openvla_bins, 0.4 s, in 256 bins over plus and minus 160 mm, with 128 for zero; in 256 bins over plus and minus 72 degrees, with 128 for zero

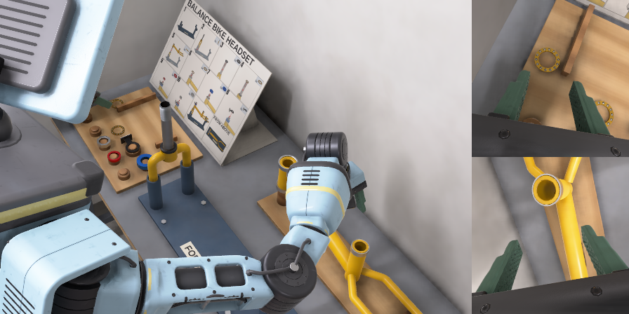R 240 129 1383, 29 69 66, -85 50 -14, 71. L -386 -166 1811, 45 22 87, 69 53 -49, 48. Base. Camera 1276, 2 -69 -73

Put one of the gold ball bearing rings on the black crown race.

128 128 128 128 128 128 165 132 125 132 123 113 116 111 128 128 128
